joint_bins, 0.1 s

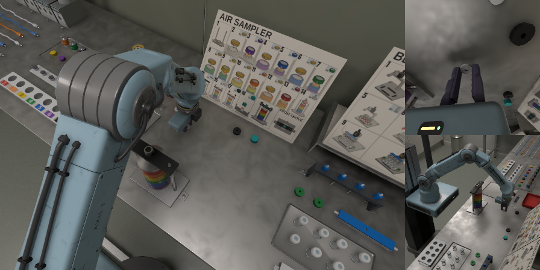R joints -13 49 0 88 -14 50 90, 627 132 35, 1 0 -100, 100 1 1, 21. Torso joints 551. Base. Camera 285 -125 664, 45 26 -86, 55 -83 4

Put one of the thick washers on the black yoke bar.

126 119 127 134 128 132 128 57 128 128 128 128
